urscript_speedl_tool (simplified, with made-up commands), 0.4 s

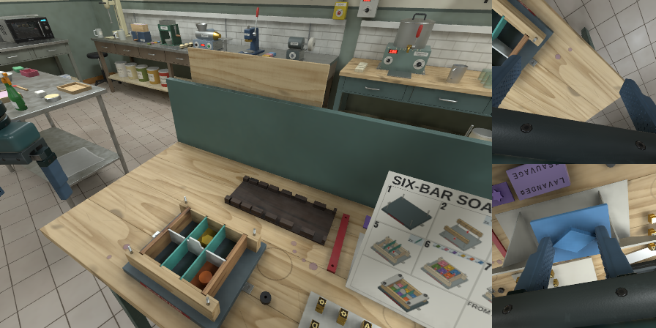R 579 273 339, 0 100 -1, 84 -1 -54, 47. L -371 278 304, 0 100 1, -100 0 0, 110. Base. Head 0 36. Camera 594, 0 59 81, 100 0 0

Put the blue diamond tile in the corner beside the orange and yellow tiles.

right: speedl(in_tool([-0.109, -0.207, 0.002, 0.00, 0.00, -0.60]), a=5)
right: rq_move(170)
left: speedl(in_tool([0.000, 0.000, 0.000, 0.00, 0.00, 0.00]), a=5)
left: rq_move(0)
set_base([0.000, 0.000, 0.000])
set_head([0.00, 0.00])
